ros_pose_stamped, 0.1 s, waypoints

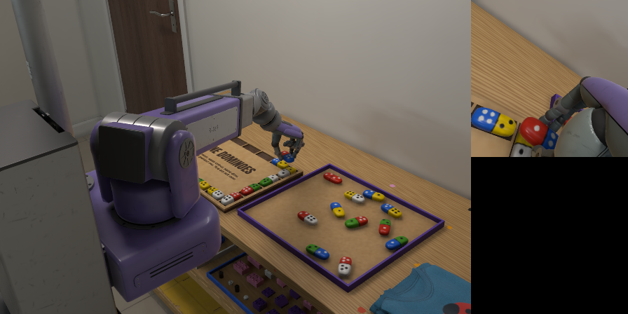R 628 258 83, 0 -1 -100, 97 -22 0, 24, tips 15 25 122, 23 64 123, 6 64 122, -8 28 65, -17 31 56. Base. Camera -310 -810 883, 50 71 -49, 80 -60 -6
pose: {position: {x: 0.6285, y: 0.2575, z: 0.0827}, orientation: {x: 0.782, y: 0.623, z: -0.002, w: 0.003}}
gripper: {position: 0.0239}
thumb: {thumb_x: 0.0149, thumb_y: 0.0253, thumb_z: 0.1219}
index: {index_x: 0.0235, index_y: 0.0642, index_z: 0.1231}
middle: {middle_x: 0.0064, middle_y: 0.0643, middle_z: 0.1224}
ring: {ring_x: -0.0080, ring_y: 0.0284, ring_z: 0.0652}
little: {little_x: -0.0166, little_y: 0.0312, little_z: 0.0564}
base: {forward: 0.0000, left: 0.0000, turn_left: 0.000}

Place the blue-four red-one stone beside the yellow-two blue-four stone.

pose: {position: {x: 0.6395, y: 0.3432, z: 0.0721}, orientation: {x: 0.730, y: 0.684, z: 0.001, w: 0.000}}
gripper: {position: 0.0097}
thumb: {thumb_x: 0.0160, thumb_y: 0.0386, thumb_z: 0.1189}
index: {index_x: 0.0228, index_y: 0.0573, index_z: 0.1222}
middle: {middle_x: 0.0060, middle_y: 0.0592, middle_z: 0.1207}
ring: {ring_x: -0.0080, ring_y: 0.0283, ring_z: 0.0628}
little: {little_x: -0.0162, little_y: 0.0313, little_z: 0.0569}
